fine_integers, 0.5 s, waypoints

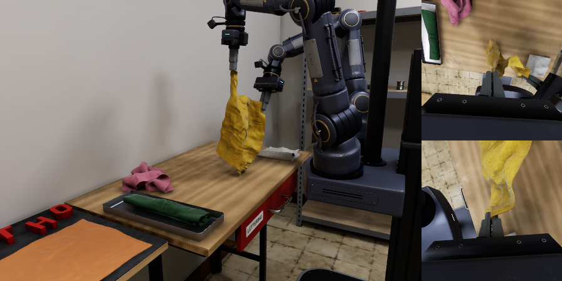R 373 5 1048, 8 44 -89, 97 -24 -3, 2. L 423 157 1208, 6 0 -100, 6 -100 0, 2. Base. Camera -107 1166 1219, 52 -82 -24, -85 -53 -3
37302,464,104797,-22015,-17096,-4948,195,42251,15746,120784,-31361,-887,-981,156,0,0,0

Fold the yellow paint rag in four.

37416,-1819,107907,-21968,-18700,-3615,268,41069,17132,118993,-30761,-6529,-778,246,-2,-12,-1
